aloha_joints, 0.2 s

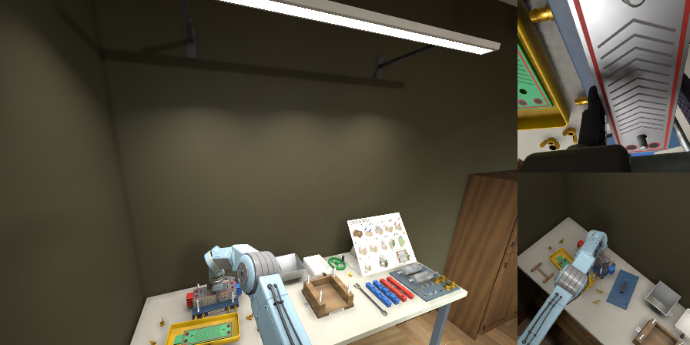R joints -5 63 19 62 -38 67 -85, 710 151 62, 1 1 -100, 100 0 1, 56. Torso joints 582. Base. Camera 30 158 773, 94 -27 -21, -28 -96 0
[-0.079, 1.096, 0.326, 1.087, -0.659, 1.174, -1.478, 0.77, 0.582, 0.000, 0.000, 0.000]

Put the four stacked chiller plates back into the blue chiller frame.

[-0.079, 1.098, 0.325, 1.087, -0.659, 1.171, -1.477, 0.93, 0.582, 0.000, 0.000, 0.000]
